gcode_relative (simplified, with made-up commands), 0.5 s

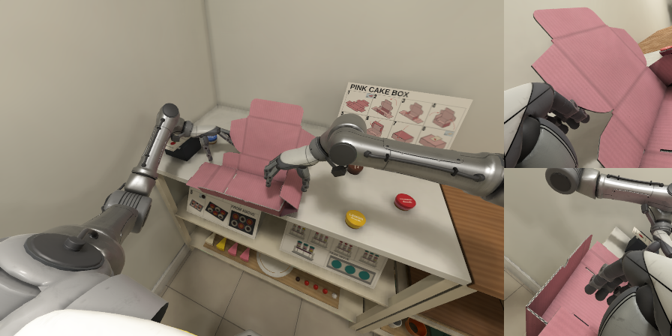R 542 108 977, 0 3 -100, -13 99 3, 92, tips 10 -3 134, 25 105 135, 7 106 135, -11 106 131. L 665 414 920, 8 -46 -88, -68 62 -39, 104, tips 9 10 133, 25 -111 135, 6 -113 135, -11 -113 131. Base. Head 25 43. Camera 132 37 1432, 66 30 -69, 42 -91 0

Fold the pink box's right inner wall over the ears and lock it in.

T1 G91 G1 X-39.5 Y-26.3 Z-1.4 A1.3 B0.1 C18.8 S73.9
T1 M100 (thumb) 1.2 7.9 -0.4
T1 M100 (index) -0.1 -7.9 0.2
T1 M100 (middle) 0.0 -8.0 0.0
T1 M100 (ring) 0.0 -8.0 -0.1
T2 G91 G1 X-14.9 Y-16.7 Z-23.6 A-0.3 B4.5 C-0.1 S103.3
